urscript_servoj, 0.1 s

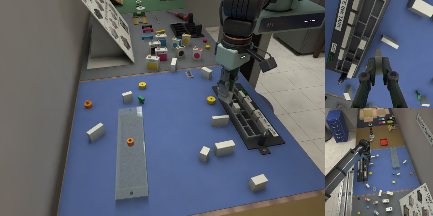R joints 40 97 151 157 0 -97 -68, 637 -485 106, 0 0 -100, 47 -88 0, 11. Torso joints 567. Base. Camera 1093 -734 480, -74 11 -66, 17 98 -2
servoj([0.6911, 1.6990, 0.151, 0.157, 0.0018, -1.6971, -1.1798])
rq_move(225)
set_torso([0.567])
set_base([0.000, 0.000, 0.0000])

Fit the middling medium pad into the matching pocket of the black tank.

servoj([0.6799, 1.6960, 0.127, 0.133, 0.0009, -1.6937, -0.8115])
rq_move(232)
